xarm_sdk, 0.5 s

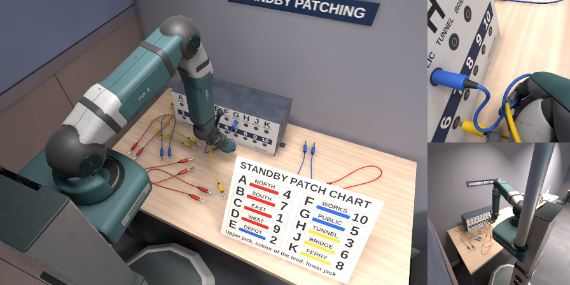R 551 -114 73, 63 43 -65, -7 -80 -60, 14, tips 17 26 106, 17 68 108, 7 43 74. Base. Camera -154 -431 963, 58 30 -76, 41 -91 -5
arm.set_servo_cartesian([551.5, -113.8, 73.3, -137.2, -28.0, -28.7])
arm.set_gripper_position(126)
arm.move_thumb(17.3, 26.2, 106.2)
arm.move_index(17.2, 68.1, 107.8)
arm.move_middle(6.5, 42.8, 74.1)
base.move(0.0, 0.0, 0.0)

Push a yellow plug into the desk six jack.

arm.set_servo_cartesian([557.8, -104.6, 60.0, -137.3, -28.1, -27.5])
arm.set_gripper_position(51)
arm.move_thumb(17.3, 30.6, 104.7)
arm.move_index(17.8, 63.6, 105.8)
arm.move_middle(6.5, 43.6, 72.9)
